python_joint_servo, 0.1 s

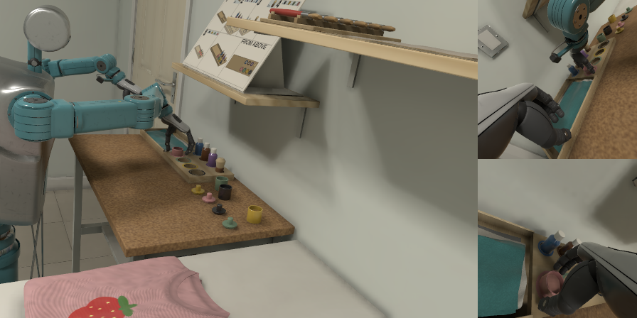R joints 106 -12 -90 57 54 -99 101, 625 52 45, 0 0 -100, 82 -57 0, 57, tips 15 11 124, 21 83 126, 4 83 125. L joints 87 78 -57 122 84 -59 15, 527 288 122, 15 -9 -98, -85 49 -18, 23, tips 15 -28 124, 21 -65 125, 4 -66 125. Torso joints 169. Base. Camera 13 -1403 563, 49 81 -32, 87 -47 15
right.servo_j([1.845, -0.210, -1.568, 0.991, 0.942, -1.719, 1.761])
right.gripper.move(0.057)
right.move_thumb(0.015, 0.011, 0.124)
right.move_index(0.021, 0.083, 0.126)
right.move_middle(0.004, 0.083, 0.125)
left.servo_j([1.510, 1.368, -0.992, 2.122, 1.461, -1.024, 0.253])
left.gripper.move(0.023)
left.move_thumb(0.015, -0.028, 0.124)
left.move_index(0.021, -0.065, 0.125)
left.move_middle(0.004, -0.066, 0.125)
torso.move(0.169)
base.move(0.000, 0.000, 0.000)

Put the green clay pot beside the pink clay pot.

right.servo_j([1.873, -0.201, -1.544, 1.001, 0.953, -1.745, 1.745])
right.gripper.move(0.058)
right.move_thumb(0.015, 0.010, 0.124)
left.move_thumb(0.015, -0.027, 0.125)
left.move_index(0.021, -0.066, 0.125)
